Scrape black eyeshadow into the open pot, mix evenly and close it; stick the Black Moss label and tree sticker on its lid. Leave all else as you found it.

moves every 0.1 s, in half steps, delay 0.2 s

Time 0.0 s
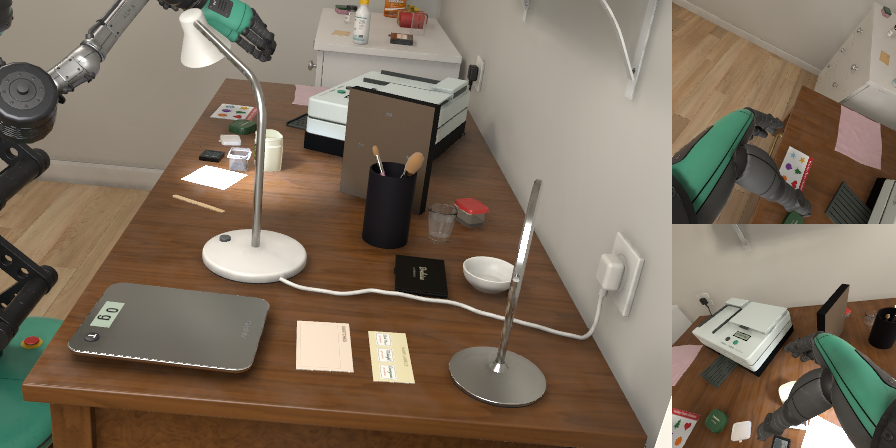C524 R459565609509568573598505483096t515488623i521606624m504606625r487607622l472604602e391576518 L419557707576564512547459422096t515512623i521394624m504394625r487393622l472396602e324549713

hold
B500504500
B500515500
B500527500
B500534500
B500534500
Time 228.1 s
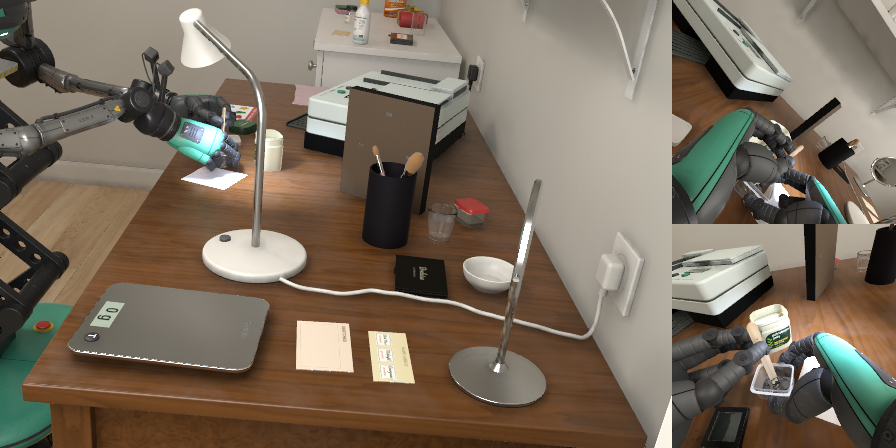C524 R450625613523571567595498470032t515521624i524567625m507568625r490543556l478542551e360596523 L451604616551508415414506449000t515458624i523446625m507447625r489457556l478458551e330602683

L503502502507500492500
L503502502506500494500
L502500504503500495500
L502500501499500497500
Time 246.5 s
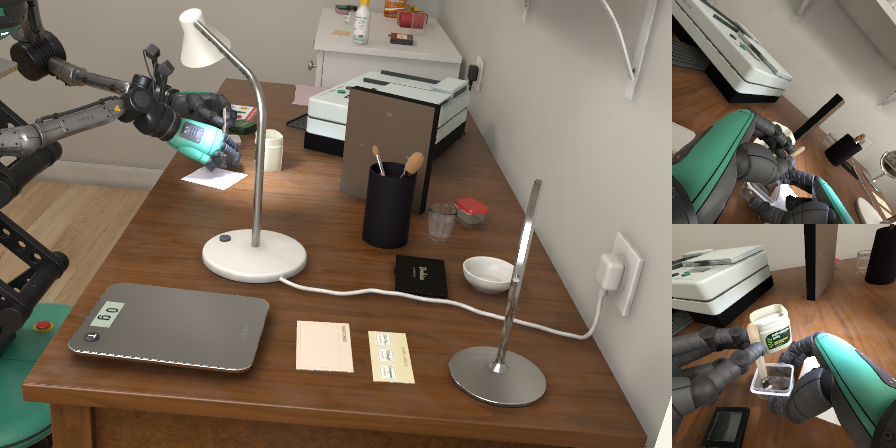C524 R450626613523571567595498470032t515521624i524567625m507568625r490543556l478542551e360596523 L451604617551515415414508450000t515458624i524446625m507446625r489457556l478458551e334599691

L502504504505500496500
L502504504505500496500
L502504501502500497500
L501504498498500496500
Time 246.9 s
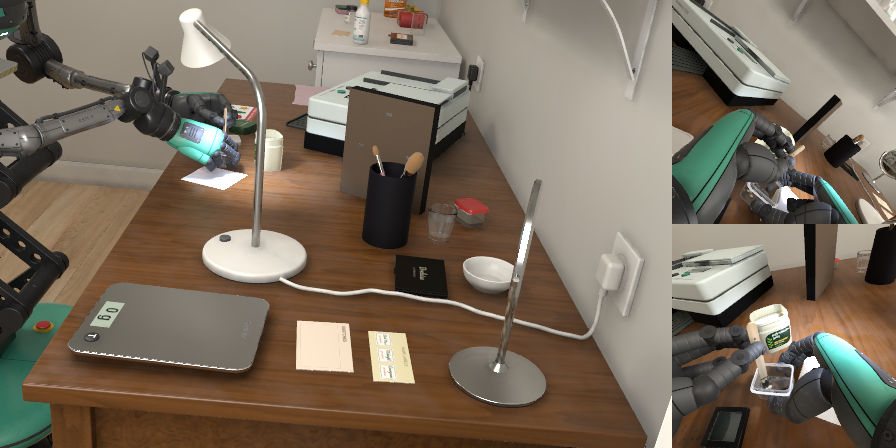C524 R450625613523571567595498470032t515521624i524567625m507568625r490543556l478542551e360596523 L452605618551515416414512450000t516458624i524446625m507447625r489457556l478458551e333600688

L501504498495500497500
L503502499495500497500
L501500498495498501500
L498498499494498506500i498509496m499507497
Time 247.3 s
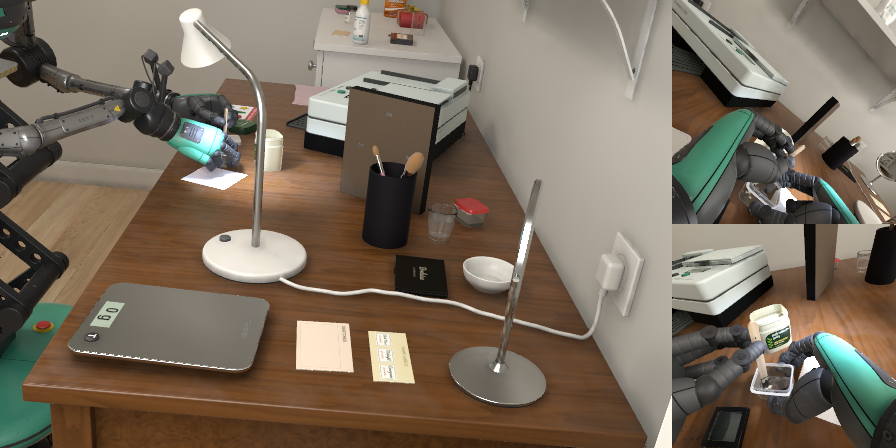C524 R450625613523571567595498470032t515521624i524567625m507568625r490543556l478542551e360596523 L452605617552512415414514450000t516458624i524446626m507447625r489457556l478458551e331601684

L497498498494500506500
L498498496494500506500
L498498496495500504500
hold
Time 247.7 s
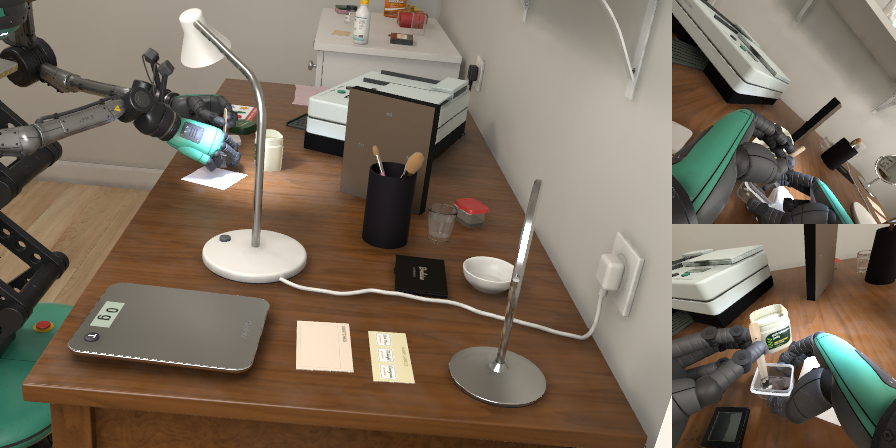C524 R450625613523571567595498470032t515521624i524567625m507568625r490543556l478542551e360596523 L451604617552511415414508449000t515458624i524446625m506447625r489457556l478458551e331601684

hold
hold
hold
L500498500
